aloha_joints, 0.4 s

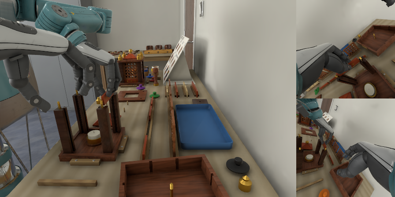R joints 62 78 -63 124 94 -37 2, 423 -206 1058, 2 36 -93, 74 62 26, 47, tips 15 16 124, 24 78 126, 6 78 126. L joints 83 16 -93 118 35 -97 102, 430 -2 997, 8 -5 -100, -100 -2 -8, 1, tips 15 -37 124, 24 -53 126, 7 -54 125. Torso joints 356. Base. Camera 590 -494 1153, -9 94 -34, 100 8 -5
[1.448, 0.283, -1.631, 2.066, 0.613, -1.688, 1.786, 0.01, 0.015, -0.037, 0.124, 0.024, -0.053, 0.126, 0.007, -0.054, 0.125, 1.086, 1.353, -1.102, 2.172, 1.648, -0.638, 0.031, 0.49, 0.015, 0.016, 0.124, 0.024, 0.078, 0.126, 0.006, 0.078, 0.126, 0.356, 0.000, 0.000, 0.000]

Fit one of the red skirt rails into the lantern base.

[1.438, 0.285, -1.659, 2.060, 0.587, -1.664, 1.798, 0.00, 0.016, -0.050, 0.120, 0.022, -0.047, 0.123, 0.006, -0.047, 0.122, 1.083, 1.352, -1.104, 2.170, 1.647, -0.636, 0.029, 0.49, 0.015, 0.016, 0.124, 0.024, 0.079, 0.126, 0.006, 0.078, 0.126, 0.357, 0.000, 0.000, 0.000]
